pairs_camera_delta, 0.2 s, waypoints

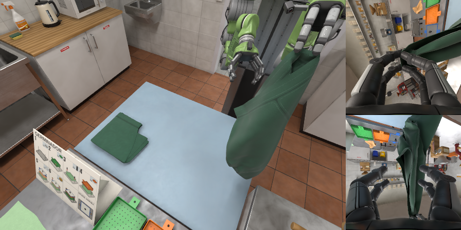R 286 -147 694, -14 97 -21, 99 12 -9, 69, tips 18 -43 146, 18 43 147, -18 43 147, -18 -43 147. L 314 -151 406, -46 88 -13, 38 33 87, 0, tips 17 1 142, 18 -9 147, -18 -8 147, -18 4 143. Base. Camera 1764, 1 -64 -77

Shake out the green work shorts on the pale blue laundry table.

R: position x=+0 y=+0 z=+0 grip=+1 thumb thumb_x=+0 thumb_y=+0 thumb_z=+0 index index_x=+0 index_y=+0 index_z=+0 middle middle_x=+0 middle_y=+0 middle_z=+0 ring ring_x=+0 ring_y=+0 ring_z=+0 | L: position x=+0 y=-1 z=+0 rotation rx=+0.0 ry=+0.0 rz=+0.0 thumb thumb_x=+2 thumb_y=-19 thumb_z=-12 index index_x=+0 index_y=+40 index_z=-29 middle middle_x=+0 middle_y=+40 middle_z=-29 ring ring_x=+0 ring_y=-32 ring_z=-23 | base forward=+0 left=+0 turn_left=+0.0
